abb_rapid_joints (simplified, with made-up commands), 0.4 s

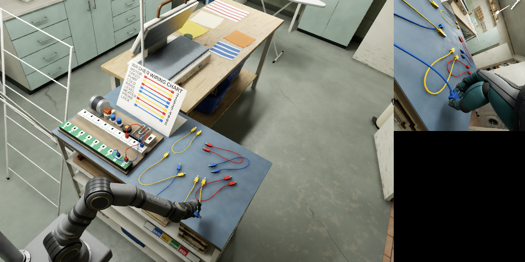R joints 17 32 -29 101 -99 -31 65, 500 -302 962, 10 -29 -95, 99 10 8, 12, tips 13 25 105, 18 51 106, 3 49 106. Torso joints 574. Base. Camera -72 -502 2156, 62 28 -73, 53 -84 12
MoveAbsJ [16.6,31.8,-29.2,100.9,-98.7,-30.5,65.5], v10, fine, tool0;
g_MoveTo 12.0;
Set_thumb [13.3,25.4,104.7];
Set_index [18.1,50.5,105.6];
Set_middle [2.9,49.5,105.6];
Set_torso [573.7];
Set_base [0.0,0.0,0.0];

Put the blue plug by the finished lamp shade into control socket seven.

MoveAbsJ [15.3,14.8,-23.6,112.7,-81.8,-36.9,58.7], v300, fine, tool0;
g_MoveTo 0.1;
Set_thumb [15.3,44.3,98.3];
Set_index [17.0,39.4,101.6];
Set_middle [3.2,43.9,103.0];
Set_base [-0.1,0.2,0.0];
